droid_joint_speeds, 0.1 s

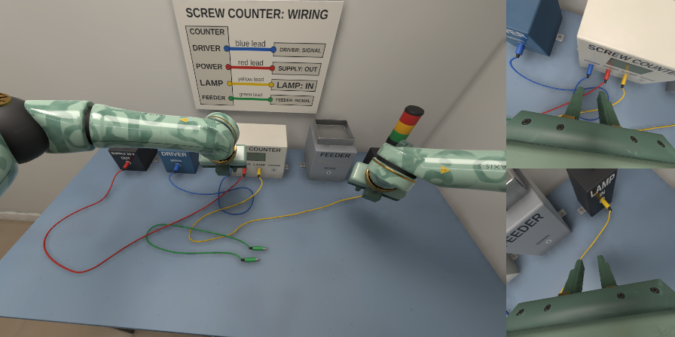R joints 102 50 -116 113 -152 84 -103, 524 -279 112, 44 -21 -87, -43 -90 0, 26. L joints 98 26 -107 98 83 -83 109, 566 104 129, 46 3 -89, 6 -100 -1, 27. Torso joints 322. Base. Head 4 46. Camera 153 5 559, 69 5 -72, 6 -100 0

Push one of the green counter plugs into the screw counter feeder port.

[-0.10, -0.96, 0.07, 0.00, -0.11, 1.12, 1.09, 0.77, 0.24, 0.69, -0.08, 0.73, 0.15, -0.26, 0.41, 0.76, 0.002, 0.000, 0.000, 0.00, 0.00, 0.00]
